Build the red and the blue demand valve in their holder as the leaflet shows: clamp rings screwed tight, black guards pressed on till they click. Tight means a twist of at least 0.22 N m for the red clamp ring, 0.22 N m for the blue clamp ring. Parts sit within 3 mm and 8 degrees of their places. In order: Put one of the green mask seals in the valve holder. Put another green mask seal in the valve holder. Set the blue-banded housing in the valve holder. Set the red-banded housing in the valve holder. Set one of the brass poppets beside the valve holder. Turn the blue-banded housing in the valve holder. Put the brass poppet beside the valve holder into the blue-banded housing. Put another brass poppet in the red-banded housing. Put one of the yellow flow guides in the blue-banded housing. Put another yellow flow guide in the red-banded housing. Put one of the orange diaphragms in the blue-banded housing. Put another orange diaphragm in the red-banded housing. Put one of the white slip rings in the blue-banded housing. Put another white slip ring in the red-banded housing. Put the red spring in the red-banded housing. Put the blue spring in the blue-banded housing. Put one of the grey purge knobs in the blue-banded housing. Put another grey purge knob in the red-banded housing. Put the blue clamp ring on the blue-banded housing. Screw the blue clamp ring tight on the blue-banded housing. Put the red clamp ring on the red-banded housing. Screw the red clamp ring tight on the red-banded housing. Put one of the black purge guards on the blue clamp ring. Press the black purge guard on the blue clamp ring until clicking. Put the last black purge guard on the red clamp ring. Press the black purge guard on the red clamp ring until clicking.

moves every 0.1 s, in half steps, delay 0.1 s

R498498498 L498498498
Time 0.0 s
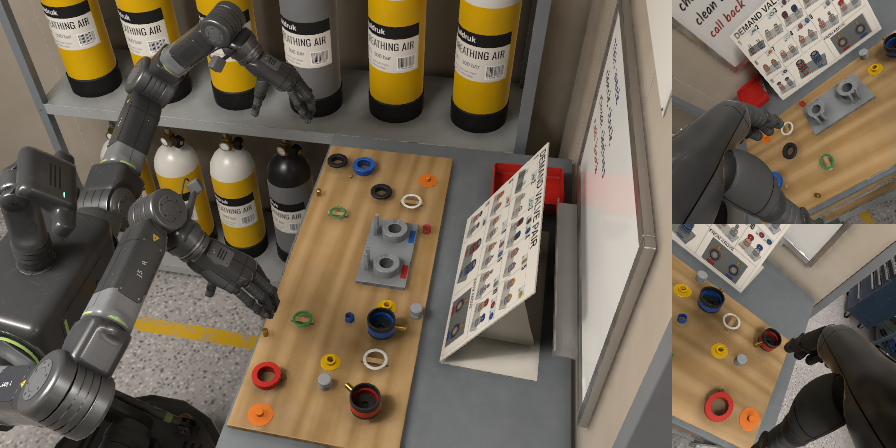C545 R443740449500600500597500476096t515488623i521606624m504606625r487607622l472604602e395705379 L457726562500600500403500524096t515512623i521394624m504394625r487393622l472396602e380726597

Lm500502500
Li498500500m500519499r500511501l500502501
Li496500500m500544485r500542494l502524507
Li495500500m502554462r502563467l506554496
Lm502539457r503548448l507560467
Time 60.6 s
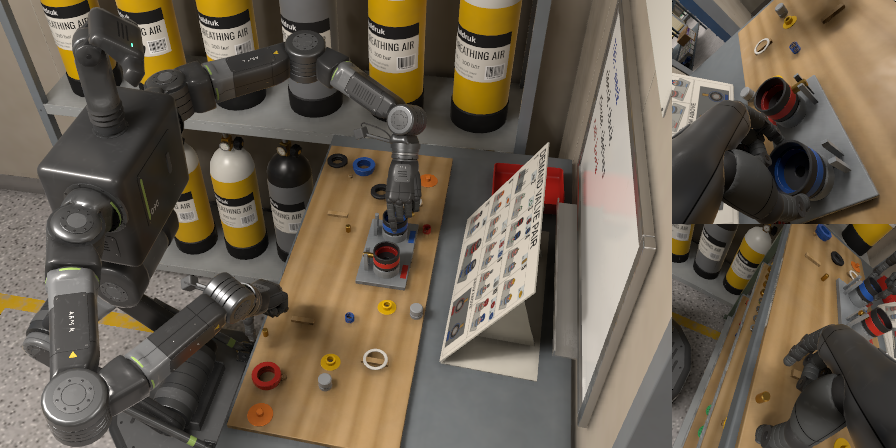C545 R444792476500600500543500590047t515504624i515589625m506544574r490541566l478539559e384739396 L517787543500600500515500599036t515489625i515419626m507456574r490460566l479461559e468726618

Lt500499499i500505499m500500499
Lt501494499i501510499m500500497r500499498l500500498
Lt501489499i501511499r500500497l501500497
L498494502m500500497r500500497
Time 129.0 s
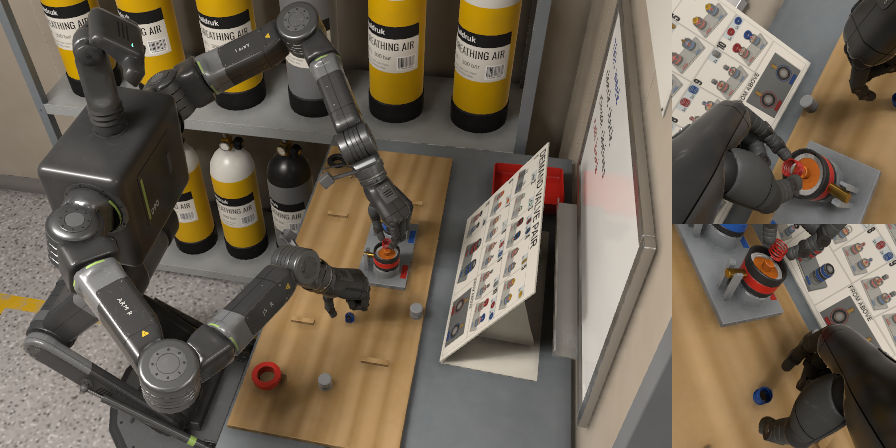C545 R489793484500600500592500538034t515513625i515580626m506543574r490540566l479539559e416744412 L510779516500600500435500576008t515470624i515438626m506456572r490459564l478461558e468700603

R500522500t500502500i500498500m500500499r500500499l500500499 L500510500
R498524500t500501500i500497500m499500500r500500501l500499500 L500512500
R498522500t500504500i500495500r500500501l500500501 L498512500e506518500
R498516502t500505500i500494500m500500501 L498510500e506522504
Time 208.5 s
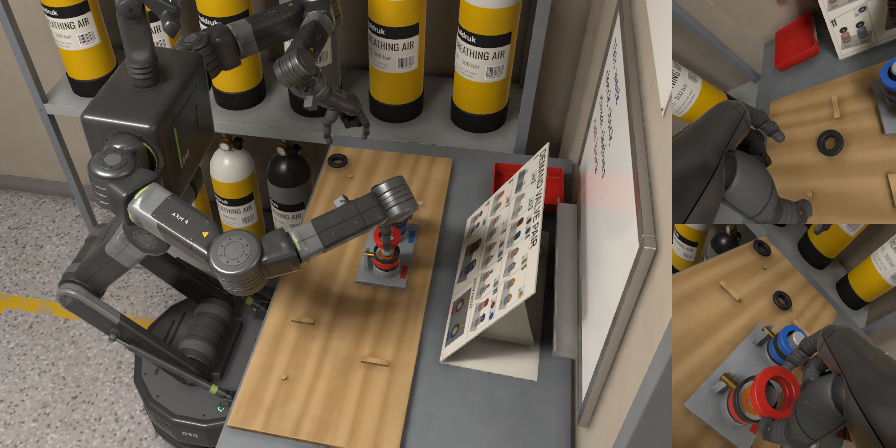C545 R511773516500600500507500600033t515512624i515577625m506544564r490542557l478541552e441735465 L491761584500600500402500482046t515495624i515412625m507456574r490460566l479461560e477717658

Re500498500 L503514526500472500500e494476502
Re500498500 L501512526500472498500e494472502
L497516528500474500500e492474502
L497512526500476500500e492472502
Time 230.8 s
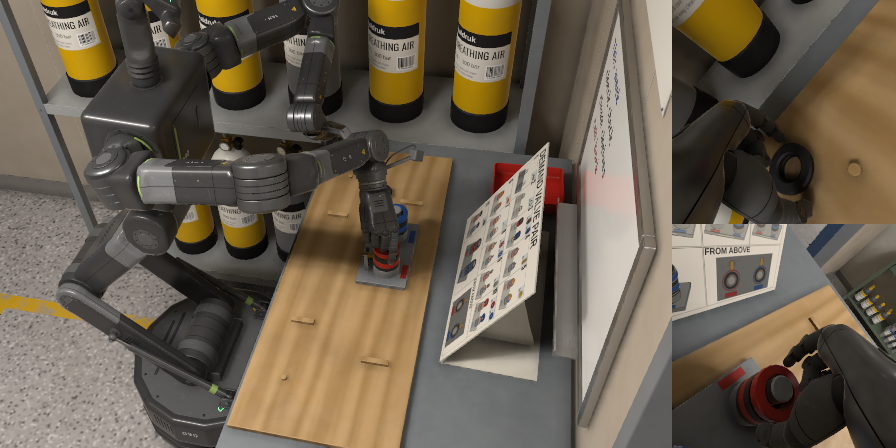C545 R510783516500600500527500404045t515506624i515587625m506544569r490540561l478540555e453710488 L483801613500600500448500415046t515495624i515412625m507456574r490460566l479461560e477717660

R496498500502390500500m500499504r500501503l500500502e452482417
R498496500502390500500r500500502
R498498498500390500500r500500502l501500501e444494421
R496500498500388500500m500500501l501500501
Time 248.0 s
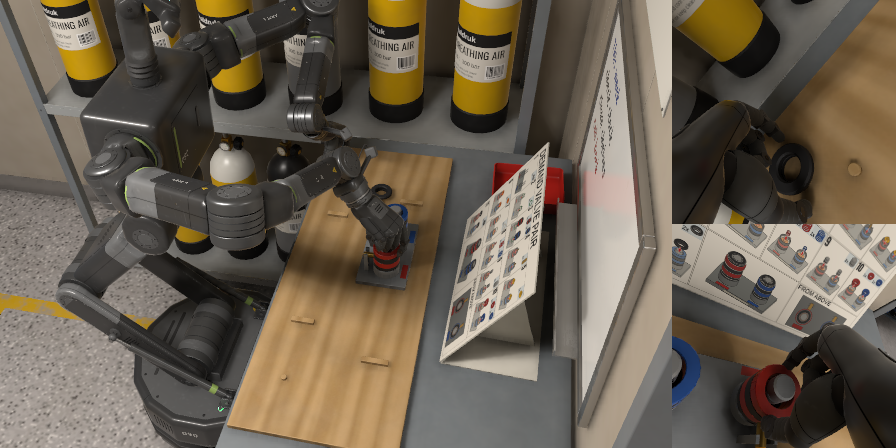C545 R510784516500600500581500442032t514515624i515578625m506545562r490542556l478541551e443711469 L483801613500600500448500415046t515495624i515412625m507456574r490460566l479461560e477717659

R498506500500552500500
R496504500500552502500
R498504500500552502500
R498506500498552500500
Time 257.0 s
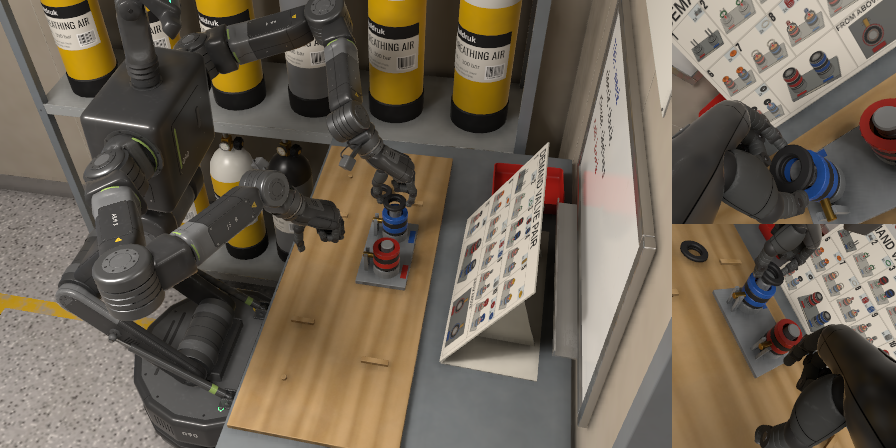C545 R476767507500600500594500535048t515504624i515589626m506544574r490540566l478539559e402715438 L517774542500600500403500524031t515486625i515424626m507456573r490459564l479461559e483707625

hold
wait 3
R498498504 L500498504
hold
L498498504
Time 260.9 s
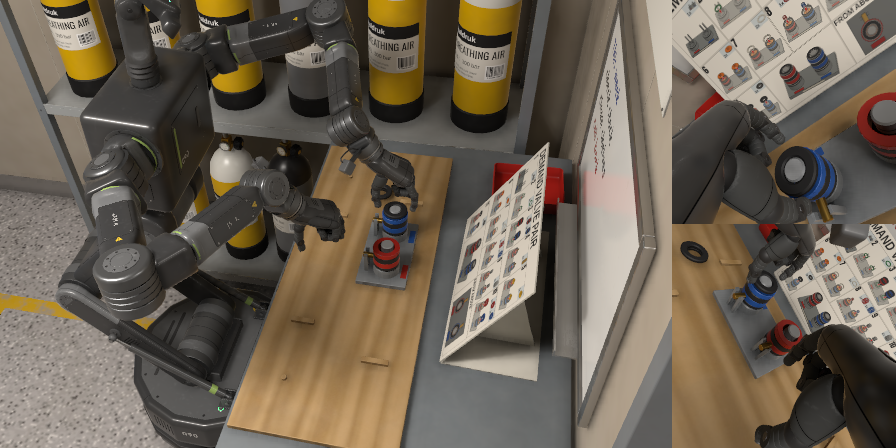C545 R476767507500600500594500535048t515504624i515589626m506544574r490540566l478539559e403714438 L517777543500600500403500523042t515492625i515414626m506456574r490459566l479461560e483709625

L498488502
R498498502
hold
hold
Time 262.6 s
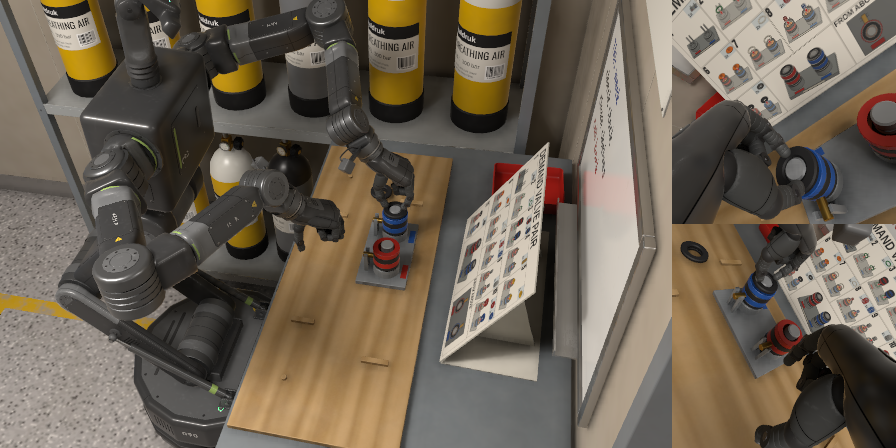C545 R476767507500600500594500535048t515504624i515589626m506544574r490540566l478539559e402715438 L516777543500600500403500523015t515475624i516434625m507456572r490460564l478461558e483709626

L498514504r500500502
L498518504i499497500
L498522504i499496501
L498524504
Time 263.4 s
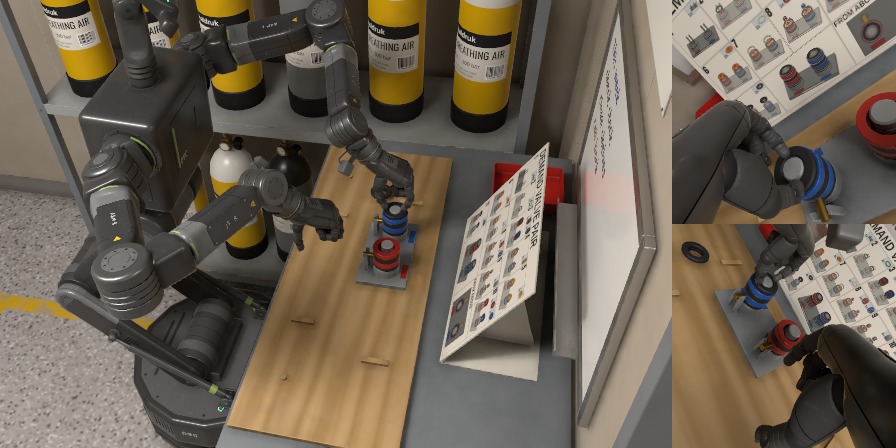C545 R475767507500600500594500535048t515504624i515589626m506544574r490540566l478539559e403715438 L516778543501600499403502523016t515475624i515434624m507456573r490459565l479461559e484710626

hold
Rt500502500 L498518504t500499500i500498501
Rt500503500i500498500m500500498r500500499l501500499 L498512504t500504500i500492501m499500501r500500501l500500501
R504498504t500501500i500501500m500499500r500501500l501500500 L500496504t500510500i500486501m499500502r500500502l500500502
R506498512t500503500i500498500m500500499r500500499l500500499 L502474504t500513500i500485501
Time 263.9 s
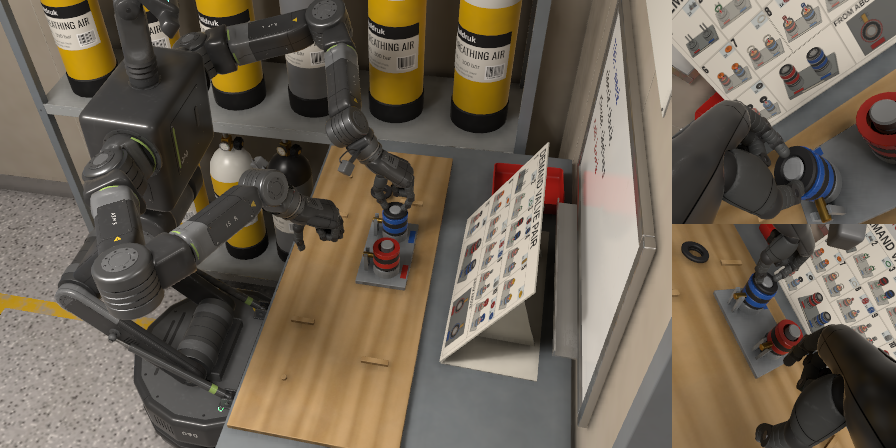C545 R476767507500600500594500535045t515506624i515588626m506544573r490540566l479539559e403715438 L516778543501600499403501523017t515476624i516433624m506456572r490460564l479461558e484710626

R511496526t500499500i500500499m500500501r500500501l500500501 L518452510t500510500i499486501m500500502
R517496542500498500500e544486519 L539436521i500495500r500500501
R526496563i500501500e565480532 L561442532500500502500t500501500i500499500
R536496581e583480544 L577454536i500501500
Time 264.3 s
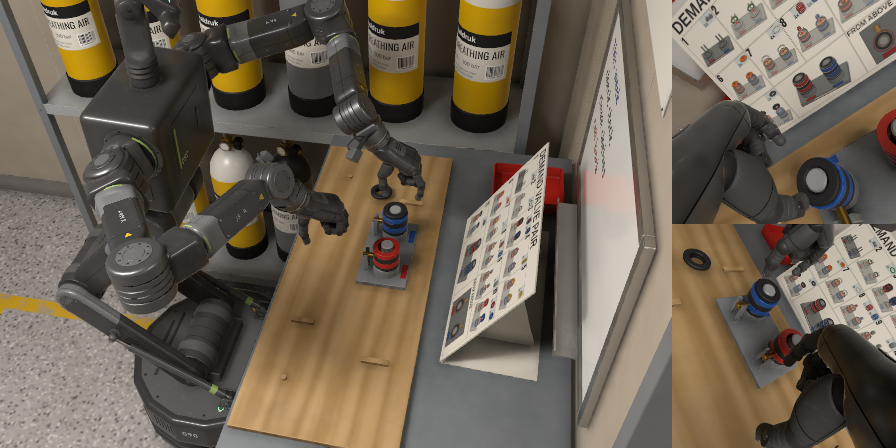C545 R479767513500600500593500536045t515505624i515588625m506543574r490540566l479539560e408713440 L522769545500600500403500523037t515488624i515417625m506456574r490460566l479461559e483707628

R542500591e593482556 L585474538i500501500
R544502595 L589486538502500500500
R544504597 L585494538
R542506597 L571504532500500500500
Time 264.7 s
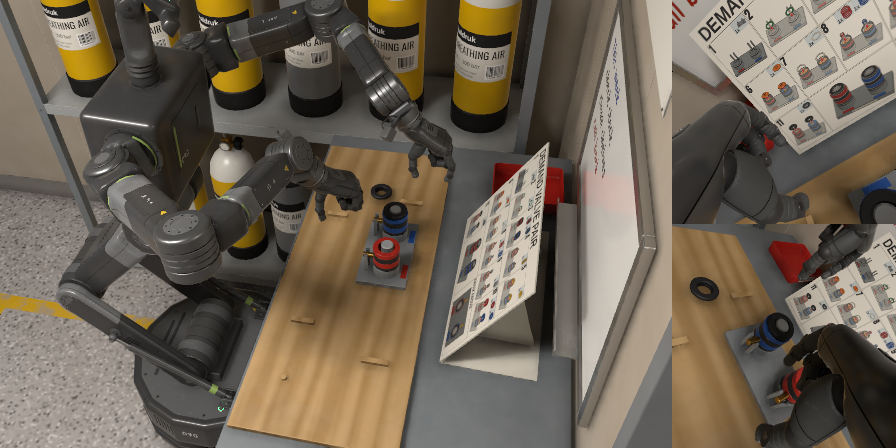C545 R487767531499600500593501536046t515505624i515589625m506544574r490540566l479539560e425709451 L539765552498600501403498524036t515488624i515418625m506456574r490460566l479461559e483707630

R542508595e578498580 L553508525
R542512595e572500584 L534512515e502508492
R542516595500498498500e566506586 L516512508e502506492
R542520595e560514588
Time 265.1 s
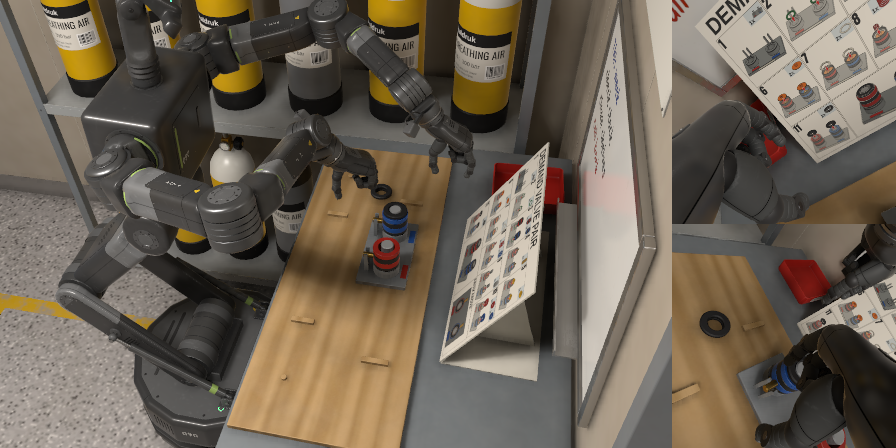C545 R496770550499600499593501536046t515505624i515589625m506544574r490540566l479539560e441709467 L549767557498600501403498524036t515488624i515418625m506456574r490460566l479461559e484711629

R542526591e554520589
R540534587e548528589
R538544583e540534585
R534558577e534542583
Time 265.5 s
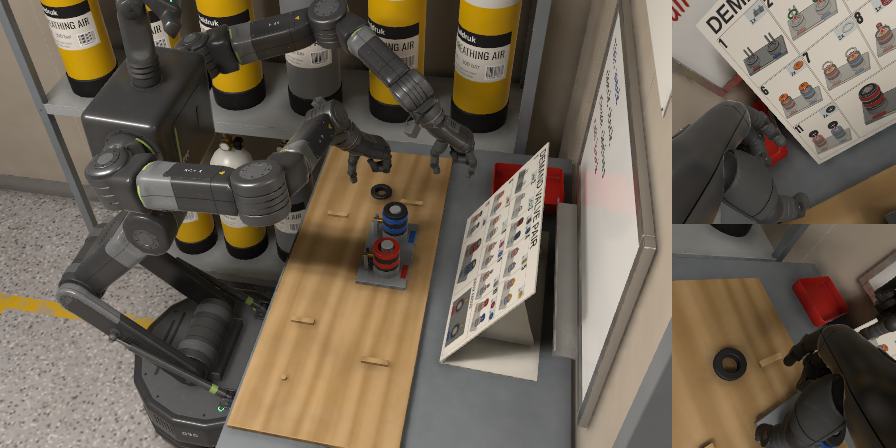C545 R505776569499600499593501537046t515505624i515589625m506544574r490540566l479539560e452712485 L550767557498600500403498524036t515488624i515418625m506456574r490460566l479461559e484711629

R529564561
R519566542
R509560522
R502542508
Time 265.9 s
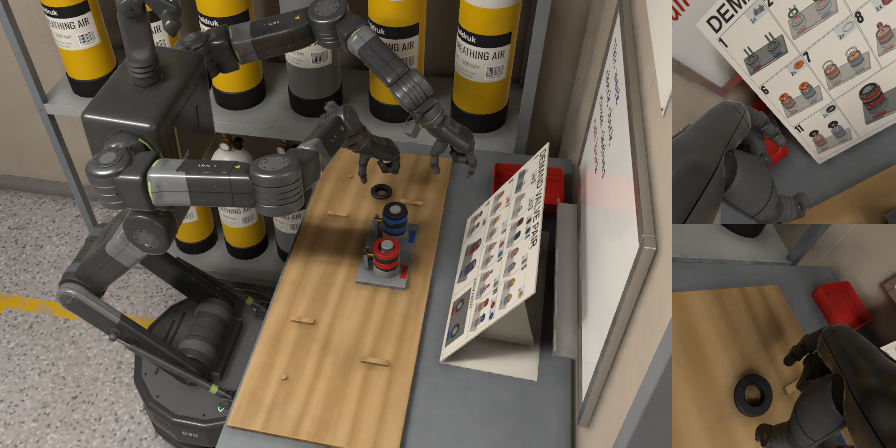C545 R510789581499600499593501537046t515505624i515589625m506544574r490540566l479539560e457721499 L550767557498600500403498523036t515488624i515418625m506456574r490460566l479461559e484711629

R500524500
R498510498500498500500
hold
hold
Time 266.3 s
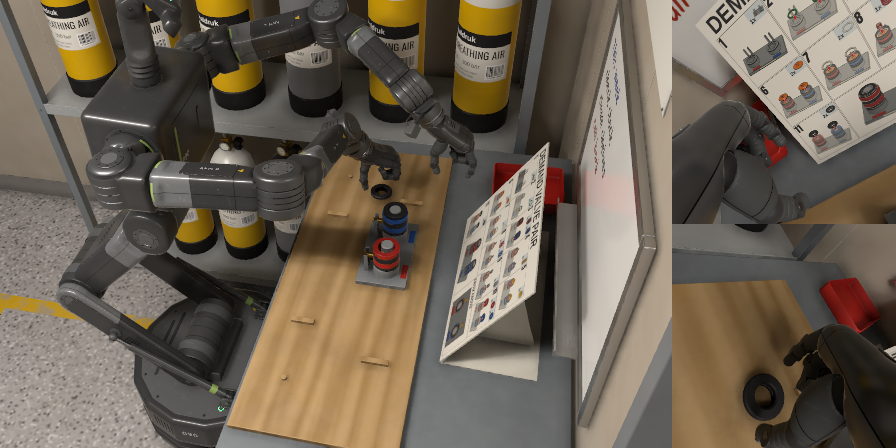C545 R511794581500600499593501537046t515505624i515589625m506544574r490540566l479539560e458725501 L550767557498600500403498523036t515488624i515418625m506456574r490460566l479461559e484711629

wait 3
R498496496 L498496496
hold
R498496496
L496498498
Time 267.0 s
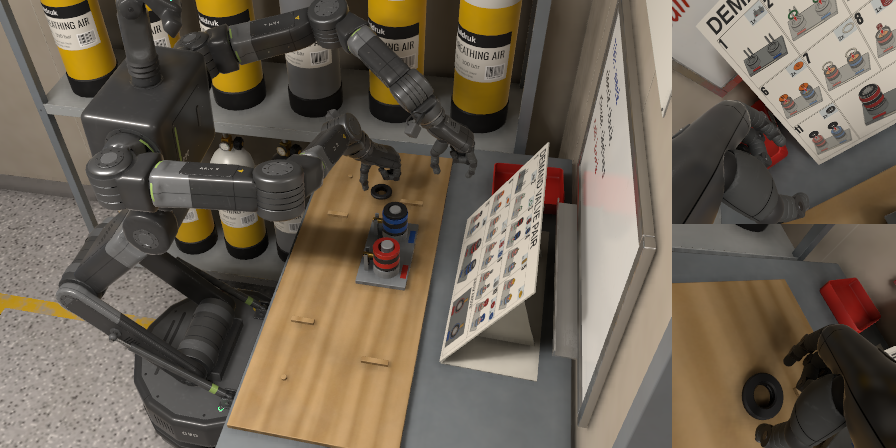C545 R511793581499600499593501537046t515505624i515589625m506544574r490540566l479539560e458725501 L550767557498600500403498523036t515488624i515418625m506456574r490460566l479461559e484711629

L496498498
hold
R496500500
R496506500
R498514502
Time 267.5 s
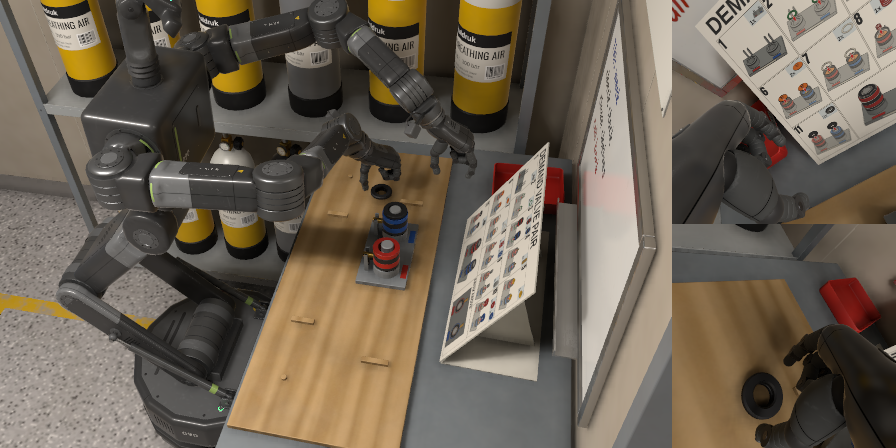C545 R511794581500600499593501537046t515505624i515589625m506544574r490540566l479539560e458725501 L550767557498600500403498523036t515488624i515418625m506456574r490460566l479461559e484711629

R498522500
R498524500e502510508
R498522500
R498518500
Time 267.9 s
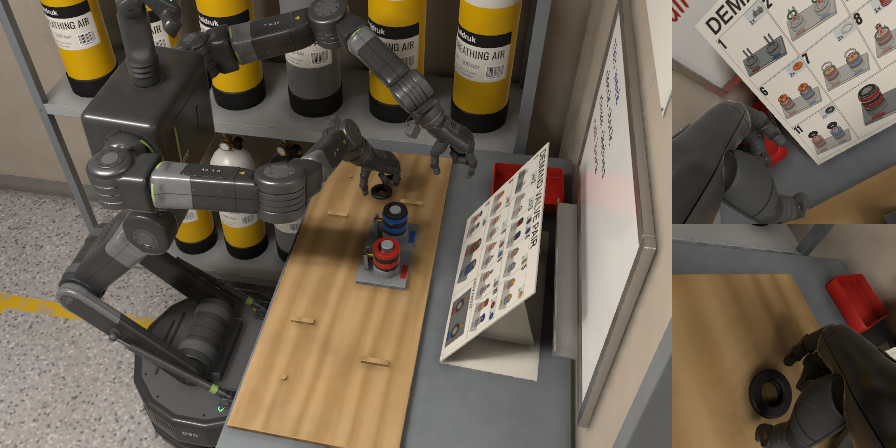C545 R511798581499600499593501537046t515505624i515589625m506544574r490540566l479539560e458728501 L550767557498600500403498523036t515488624i515418625m506456574r490460566l479461559e484711629

R498514498
R498508498
hold
hold
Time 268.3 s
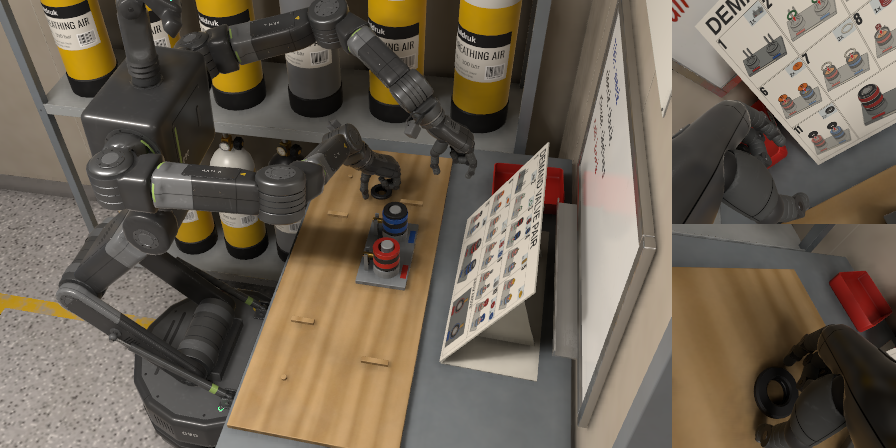C545 R511801581499600499593501537046t515505624i515589625m506544574r490540566l479539560e458729502 L550767557498600500403498523036t515488624i515418625m506456574r490460566l479461559e484711629

hold
Rt500505500i500495500
Rt500510500i500490500
Rt500503500i500497500m500500499r500500499l500500499
Ri500499500m500500501
Rt500503500i500496500m500500501
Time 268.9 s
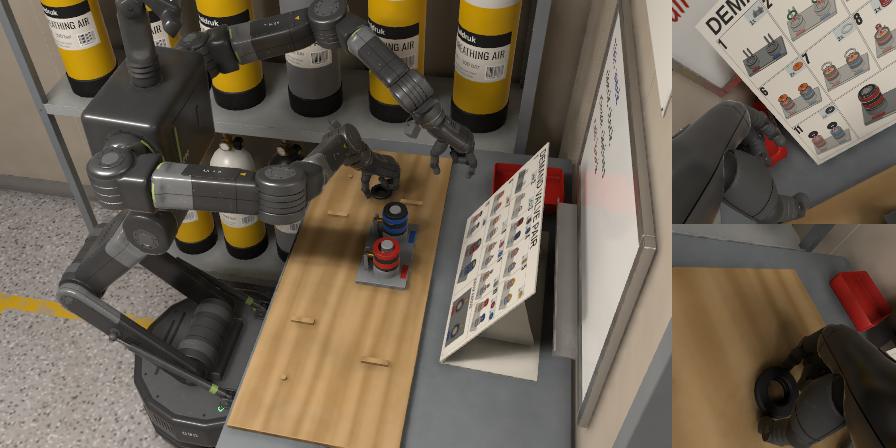C545 R511801581499600499593501537037t515511624i515582625m506544574r490540566l479539559e458729502 L550767557498600500403498523036t515488624i515418625m506456574r490460566l479461559e484711629

Rt500504500i500495500
Rt500504500l500500501
Rt500501500i500498500m500500499
R498494498t500502500i500497500m500500497r500500499l501500499
R498486498r500500498l501500498
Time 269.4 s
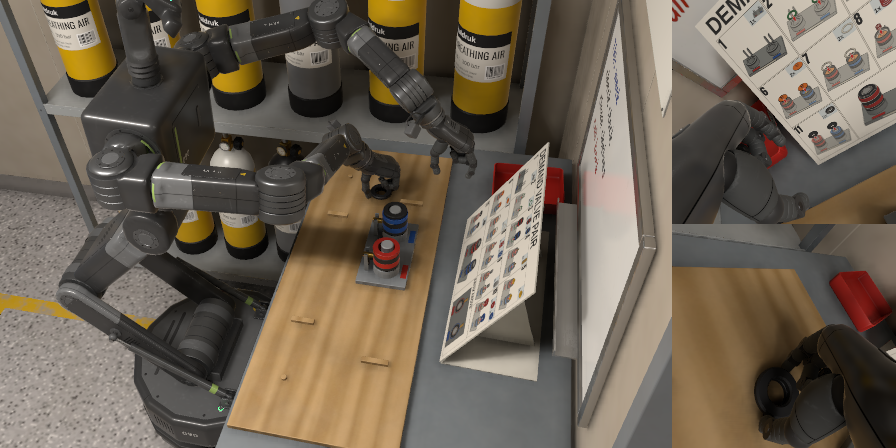C545 R511801581499600499593501537033t515513625i515579626m506544575r490540566l478539560e458729502 L550767557498600500403498523036t515488624i515418625m506456574r490460566l479461559e484711629

R496472498t500503500i500497500m500500497l500500498
R496454494t500504500r500501498l500500498
R496438484i500497500
R499424466e491452466
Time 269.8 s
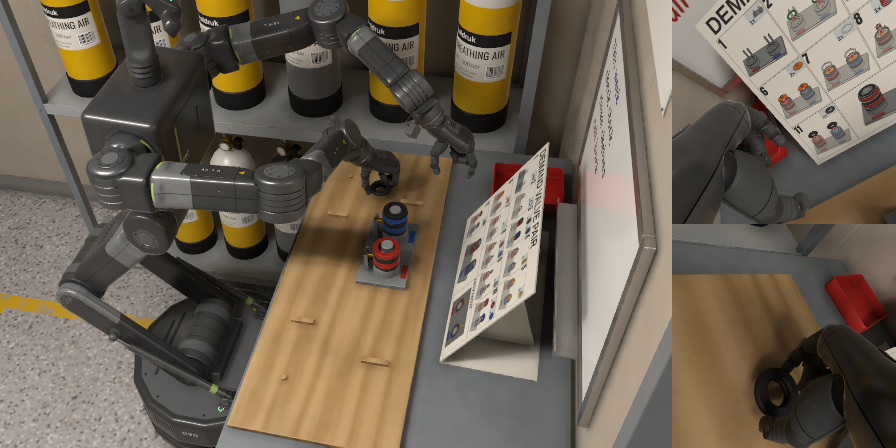C545 R511796581500600499593501537032t515513625i515578626m506544571r490540563l479539557e458727501 L550767557498600500403498523036t515488624i515418625m506456574r490460566l479461559e484711629

R497420448i500496499e485446452
R496426428
R496438414
R496448404
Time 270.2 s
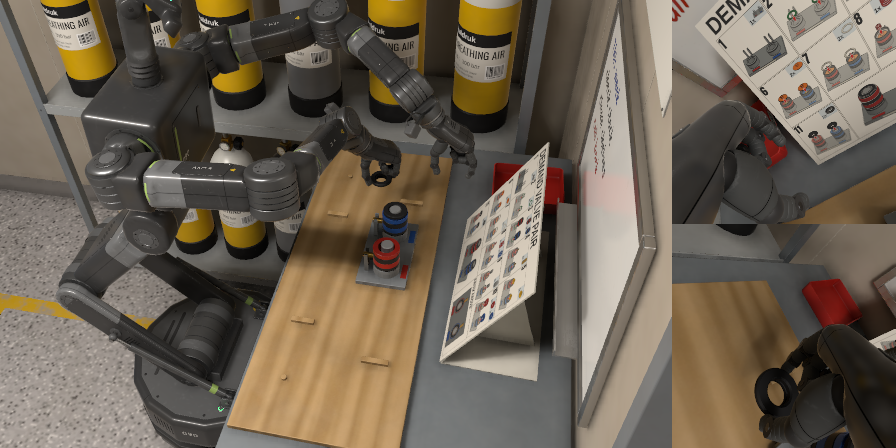C545 R511782572500600499593500537031t515514625i515577625m506544571r490541563l479539557e455717491 L550767557498600500403498523036t515488624i515418625m506456574r490460566l479461559e484711629

R496460402
R496468400e456484421
R497476398e454486427
R497482396
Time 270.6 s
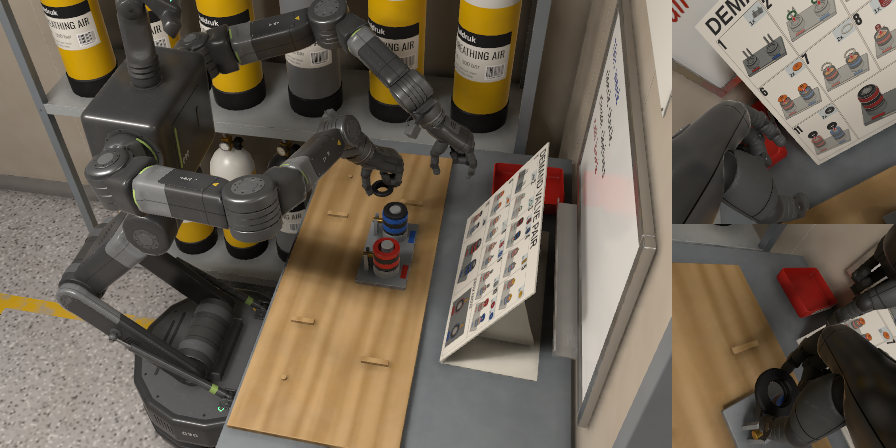C545 R510773552500600500593500537031t515514625i515576625m506544571r490541563l479539557e448713475 L550767556498600500403498523036t515488624i515418625m506456574r490460566l479461559e484711629

R497488396
R497496396
R496500400
R496506414e459508457
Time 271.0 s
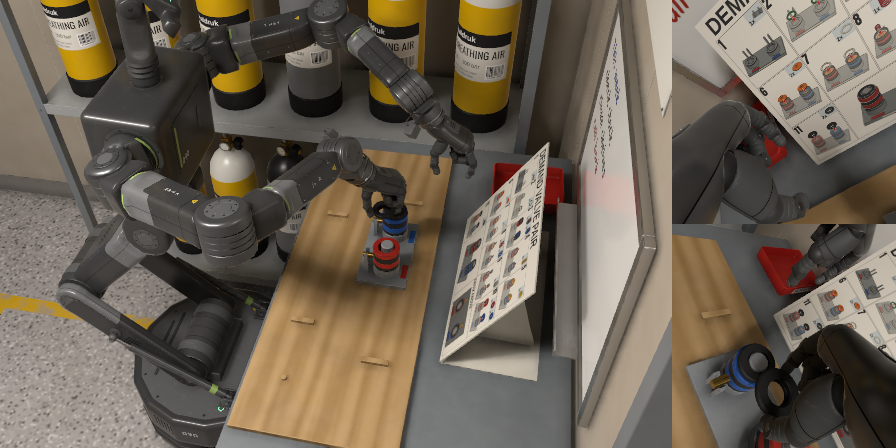C545 R510771531500600500593500537031t515514625i515576625m506544571r490541563l479539557e438714461 L550767556498600500403498523036t515488624i515418625m506456574r490460566l479461559e484711629

R498512434
R497514458
R499514478
hold
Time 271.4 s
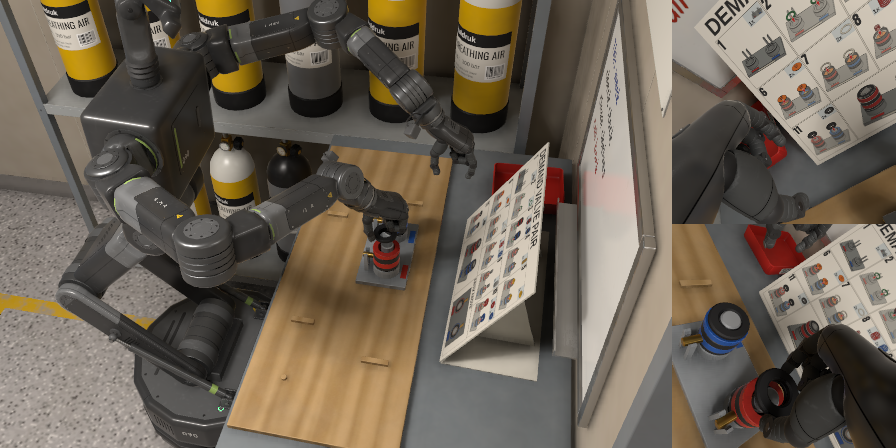C545 R510774517500600500593500537031t515514625i515576625m506544571r490541563l479539557e430716454 L550767556498600501403498523036t515488624i515418625m506456574r490460566l479461559e484711629

hold
hold
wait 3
R498498504
hold
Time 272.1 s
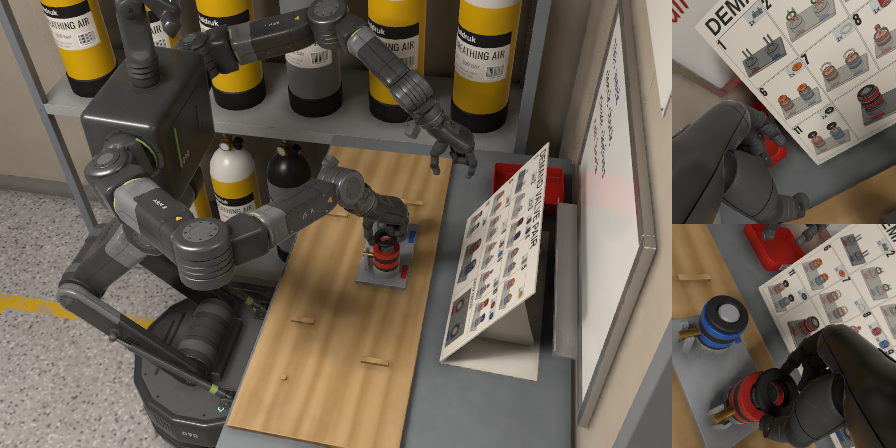C545 R510775516500600499593501537031t515514625i515576625m506544571r490541563l479539557e430716453 L550767556499600501403498523036t515488624i515418625m506456574r490460566l479461559e484711629

hold
hold
R500500502
R502504502
R504510502
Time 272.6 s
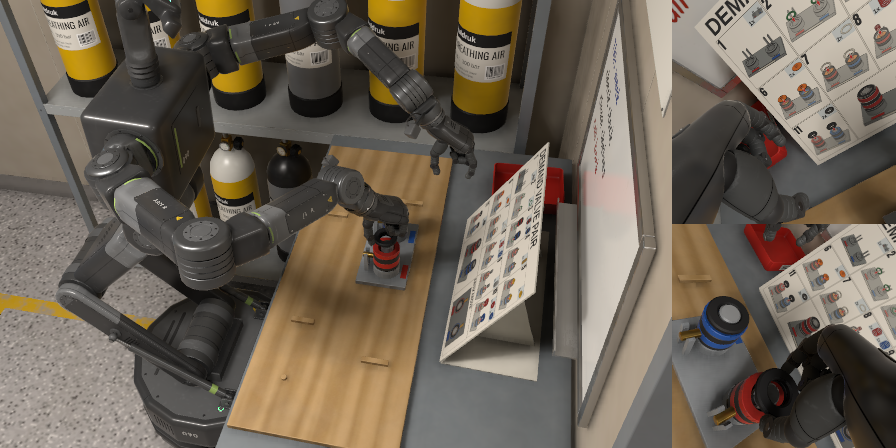C545 R510775516500600499593501537031t515514625i515576625m506544571r490541563l479539557e430716454 L550767556499600501403498523036t515488624i515418625m506456574r490460566l479461559e484711629

R502514500
R498514502
R496512502
R496510502
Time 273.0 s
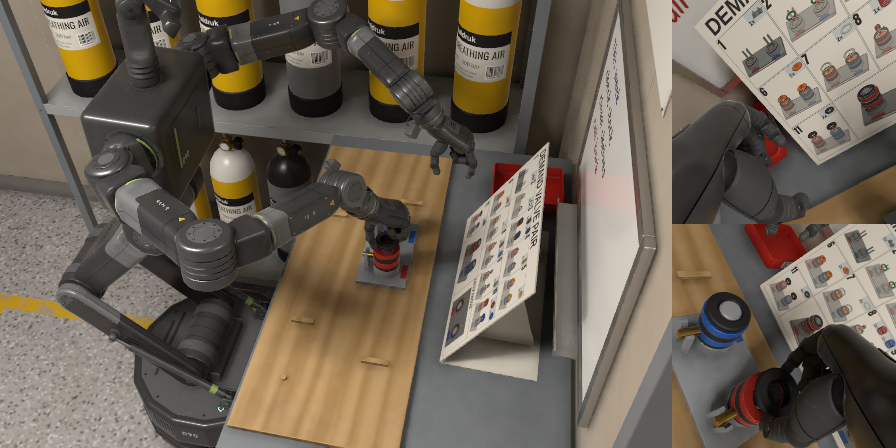C545 R511778516499600499593501537032t515514625i514577625m506544571r490541563l479539557e431718454 L550767556498600501403498523036t515488624i515418625m506456574r490460566l479461559e484711629

R496510502
R496508502
R498504502
hold
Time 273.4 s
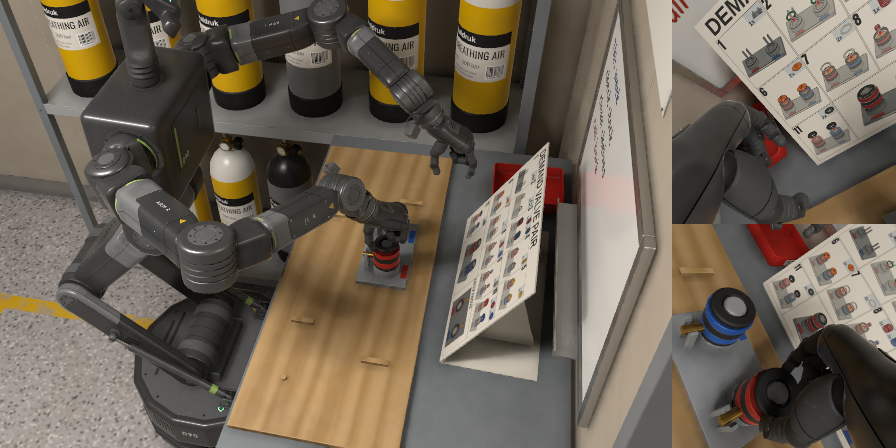C545 R510780516500600499593501537032t515513625i514578625m506544571r490541563l479539557e431719454 L550767556498600501403498523036t515488624i515418625m506456574r490460566l479461559e484711629

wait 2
Rt500502500i500498500
Rt500501500i500499500
Rt500499500i500501500
Rt500498500i500502500
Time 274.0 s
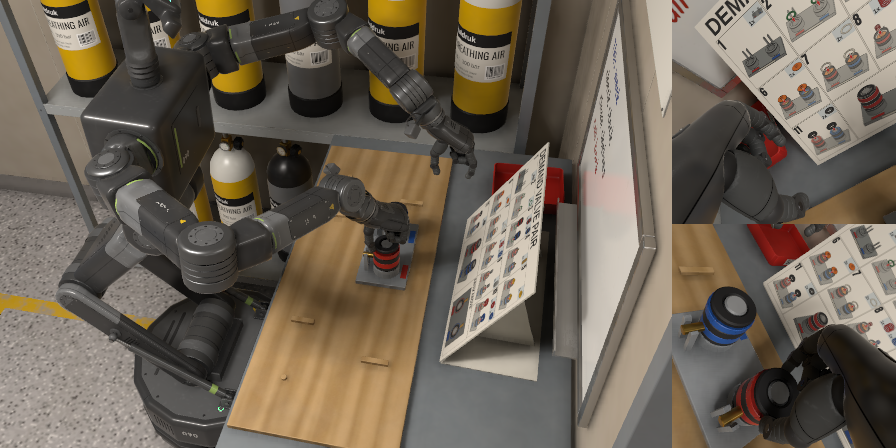C545 R511780516500600499593501537034t515512625i514578625m506544571r490541563l479539557e431719454 L550767556498600501403498523036t515488624i515418625m506456574r490460566l479461559e484711629

Rt500498500i500502500
Rt500497500i500504500
Rt500496500i500506500m500500502r500500502l500500501
Rt500497500m500500503l500500502
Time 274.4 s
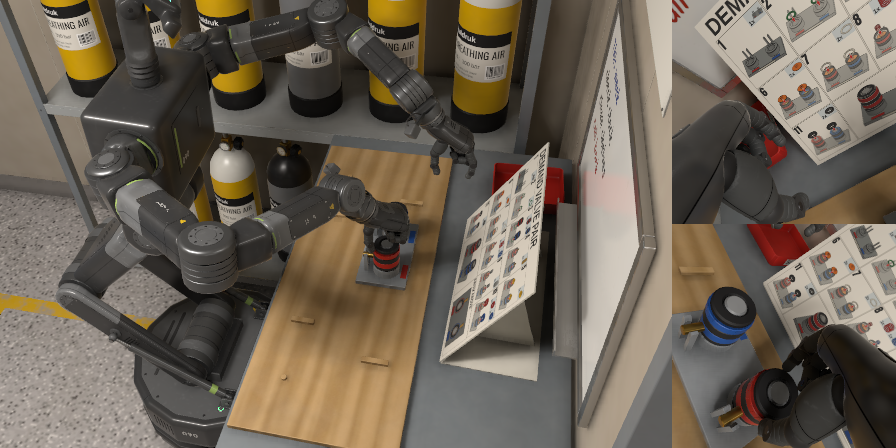C545 R511780516500600499593501537038t515510625i514582625m506544571r490541563l479539557e431719454 L550767556498600501403498523036t515488624i515418625m506456574r490460566l479461559e484711629

hold
Ri501501500r500500502l500500502
R498494500m500500501r500499501
R496484500r500499501
R496474500
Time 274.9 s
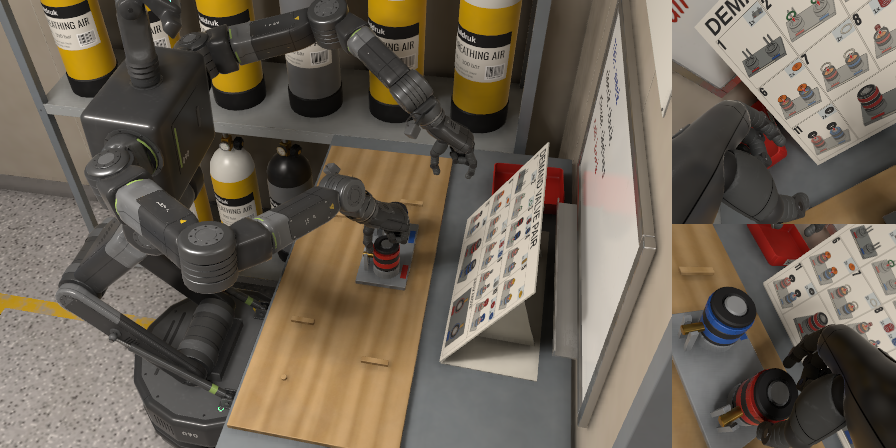C545 R511780516500600499593501537043t515507625i515586625m506544574r490541566l478539559e431719454 L550767556498600501403498523036t515488624i515418625m506456574r490460566l479461559e484711629

R496470500
R496476500
hold
R498496502
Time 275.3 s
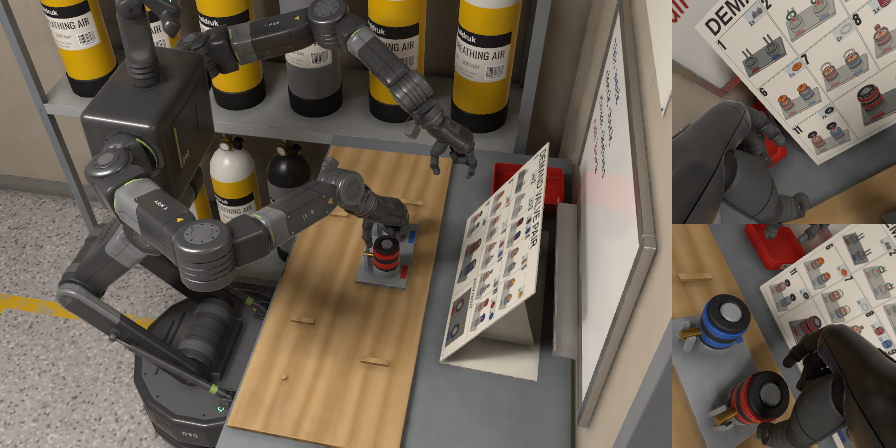C545 R510775516500600499593501537043t515507625i515586625m506543574r490540566l478539560e430717454 L550767556499600501403498523036t515488624i515418625m506456574r490460566l479461559e484711629

hold
hold
Ri500496500
Rt500506499i500491500
Rt500510499i500487500
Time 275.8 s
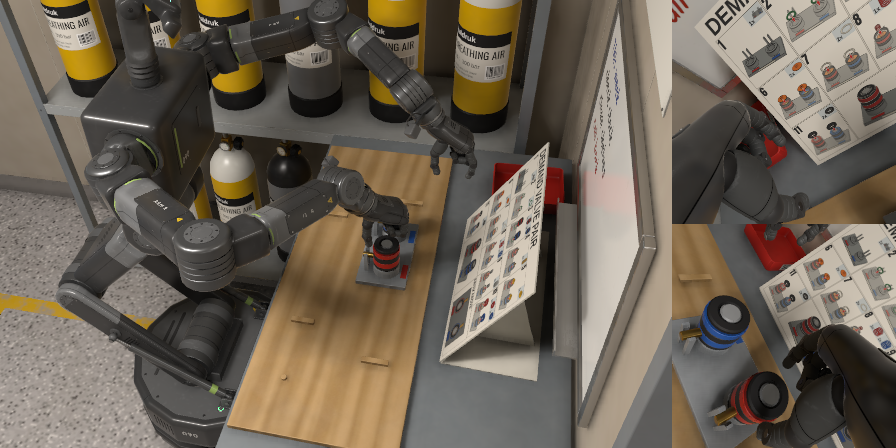C545 R510775516500600499593501537041t515507625i515583625m506543574r490540566l478539560e430717454 L550767556498600501403498523036t515488624i515418625m506456574r490460566l479461559e484711629

Rt500510500i500488500
Rt500510500i500495500
Rt500509500i500496500
Rt501500500i500497500m500500499r500500499l501500499
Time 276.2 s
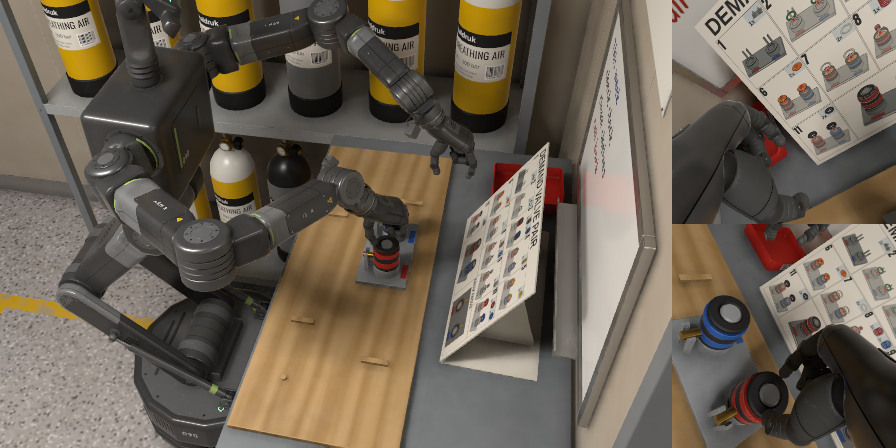C545 R510775516500600499593501537022t515520624i515571625m506543574r490540566l478539560e430717454 L550767556498600501403498523036t515488624i515418625m506456574r490460566l479461559e484711629

Rt501499500i500499500m500500501r499500500l501500500
Rt500499500m500500501
R498502502t500503500i500498500m500500499r500500499l500500499
Rt500502500i500499500m500501500r501500500l500500501
R498504500t500502500i500498500l500500501
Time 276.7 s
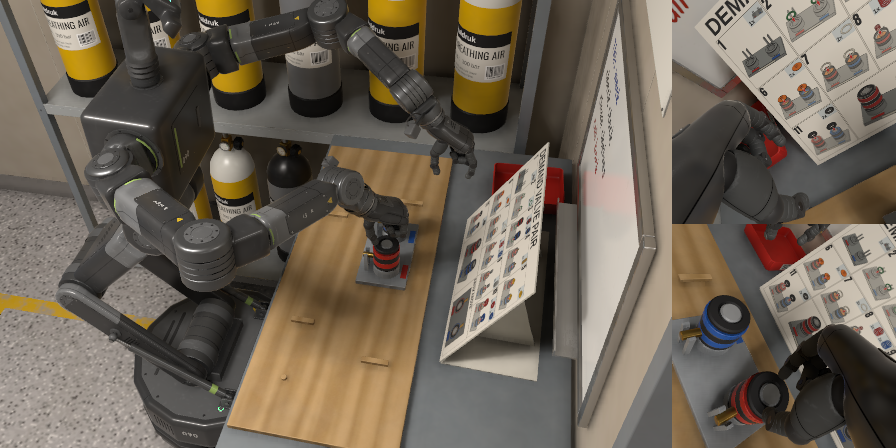C545 R510776516500600499593501537019t515522624i516569625m506543574r490540565l479539559e430717454 L550767556498600501403498523036t515488624i515418625m506456574r490460566l479461559e484711629

R498506500t500503500i500498500m500500499r500501499l500500499
R498510500t500501500i500499500m500499500r499500500l500500499
R498512502t500503500i500498500m500500499r499500499l500500499
R498512502t499500500i499501500m500500501r500500501l500500501
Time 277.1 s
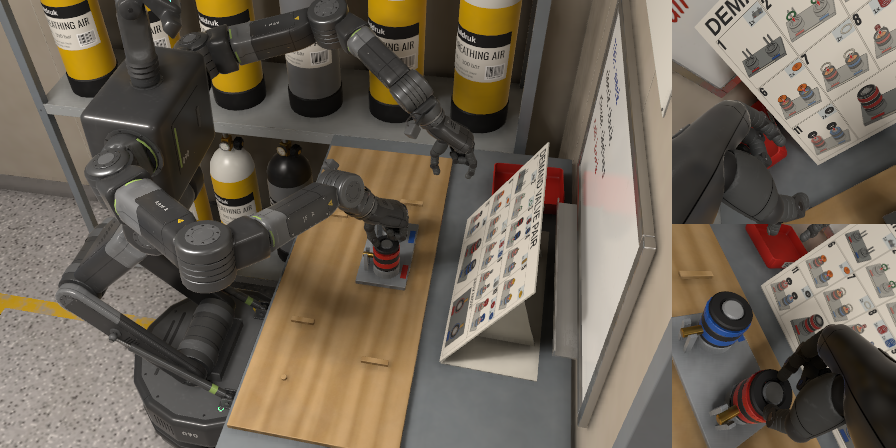C545 R510777516500600499593501537016t515524624i516568625m506543574r490540565l479539559e431718454 L550767556498600501403498523036t515488624i515418625m506456574r490460566l479461559e484711629

R498516502
R498520500t500501500
R498524500i499503501
R498526500t500502500
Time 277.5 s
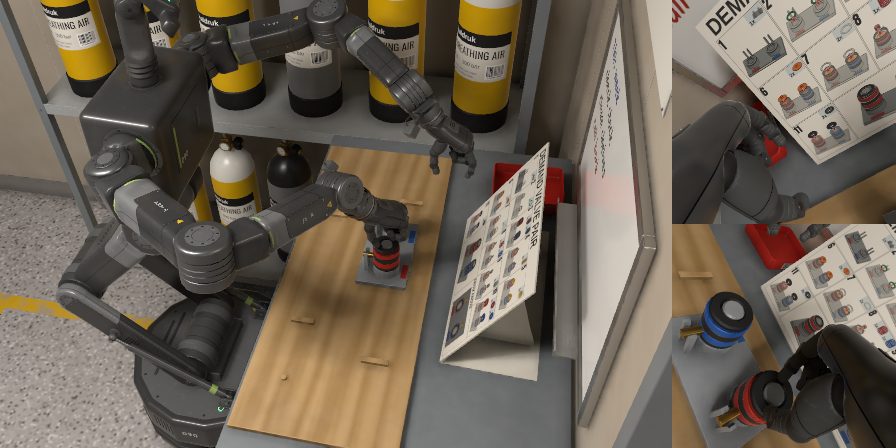C545 R510778516501600500593499537017t515523624i515566625m506543574r490540566l478539560e431719454 L549767556499600500403499523036t515488624i515418625m506456574r490460566l479461559e484711629

R496528498i500504501
Rt501504500i500506501
hold
Rt501504499i500507501
Rt500505499
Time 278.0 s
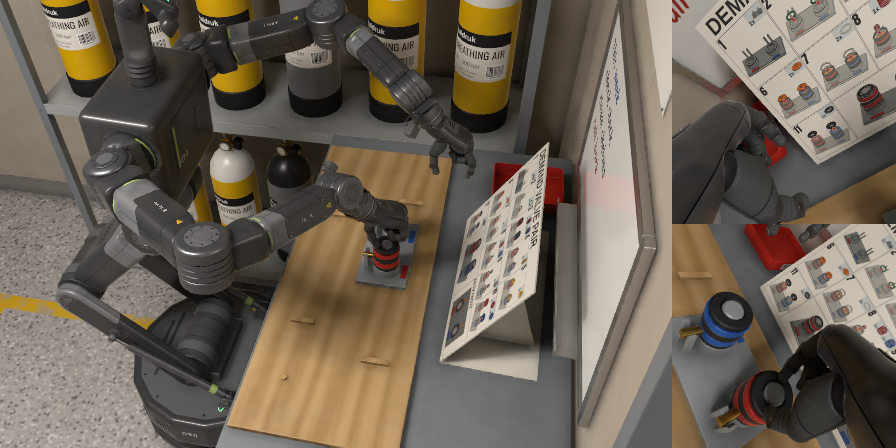C545 R510778516501600500593499537017t515523624i515567624m506543574r490540566l478539560e431719453 L549767556499600500403499524036t515488624i515418625m506456574r490460566l479461559e484711629

Ri499507502
R500502500500500502500t500498500i499514502
R498506500t501490500i500522501
R498496500t501486500i500525500
R494468496498500502500t500489500i500507499
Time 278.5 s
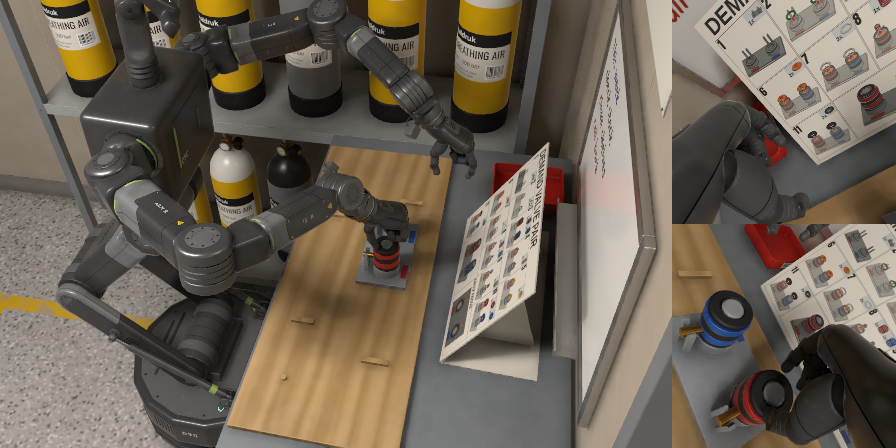C545 R511779516501600500593499537030t515519624i515584626m506543574r490540566l478539560e431720453 L550768556498600501403498523036t515488624i515418625m506456574r490460566l479461559e484711629

R489442478t500493500i500495500
R481428448t500499500i500492500
R474440419500500502500
R468460399e433492456
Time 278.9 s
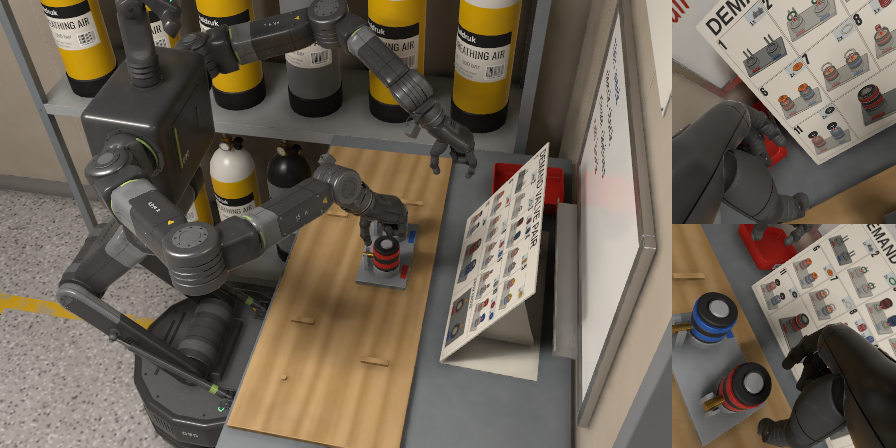C545 R508768509500600499593500537038t515511624i515583625m506543574r490540566l478539560e427716451 L550767556499600500403499523036t515488624i515418625m506456574r490460566l479461559e484710629

R468482399e437498462
R472496409
R480506433500500502500
R487516458
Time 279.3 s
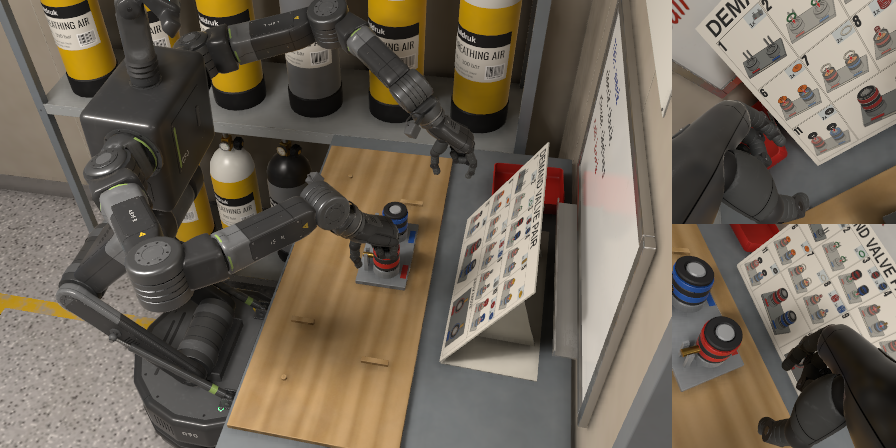C545 R503765490499600499593501537037t515511624i515582625m506543574r490540566l478539560e414716443 L550767556499600501403499523036t515488624i515418625m506456574r490460566l479461559e484710629

R494512482
R496506494
hold
hold
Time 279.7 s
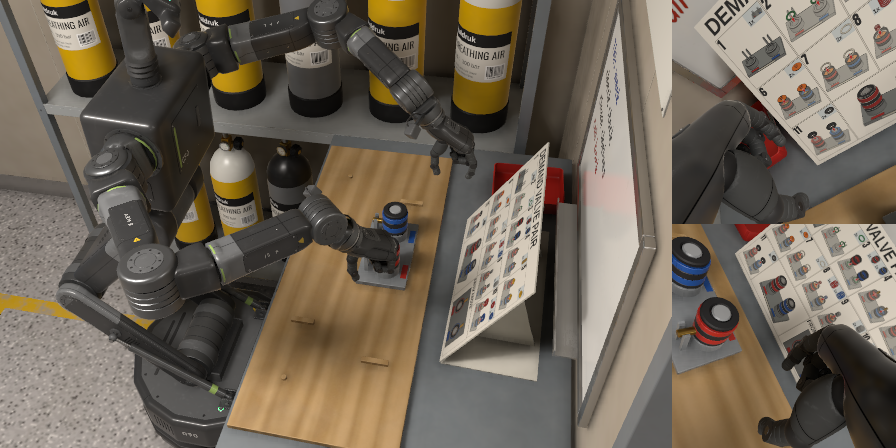C545 R502768485498600500593502537037t515511624i515582625m506543574r490540566l478539560e410718441 L550767556498600501403498523036t515488624i515418625m506456574r490460566l479461559e484710629

hold
hold
hold
hold
